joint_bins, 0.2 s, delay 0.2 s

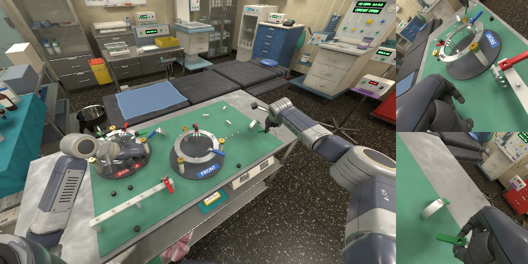R joints 29 79 -85 41 52 -58 50, 727 -328 67, 0 0 -100, 88 -48 0, 3, tips 15 34 123, 16 60 125, 7 44 66, -10 40 59, -21 40 54. L joints 71 42 -61 108 62 -89 -27, 447 254 94, 1 0 -100, -74 67 -1, 17, tips 15 -24 125, 15 -69 125, 7 -43 74, -10 -40 66, -21 -39 59. Torso joints 588. Base. Camera 118 5 604, 73 4 -68, 6 -100 0

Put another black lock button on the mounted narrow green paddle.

132 130 131 163 126 119 159 0 128 128 128 128 128 128 128 129 127 128 128 128 128 129 127 145 115 121 125 122 128 109 47 128 128 128 128 128 128 128 128 128 128 128 128 128 128 128 129 128 128 128
